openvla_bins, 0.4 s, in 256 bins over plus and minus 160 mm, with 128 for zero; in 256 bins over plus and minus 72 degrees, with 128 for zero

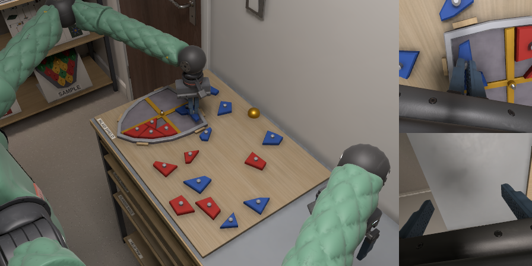R 295 211 939, 1 71 70, -59 -56 58, 110. L -20 -80 1537, 1 71 70, -99 10 -9, 6. Base. Camera 1084, -1 -71 -70

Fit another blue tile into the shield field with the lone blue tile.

128 128 128 128 128 128 255 129 134 134 128 128 128 0 128 128 128
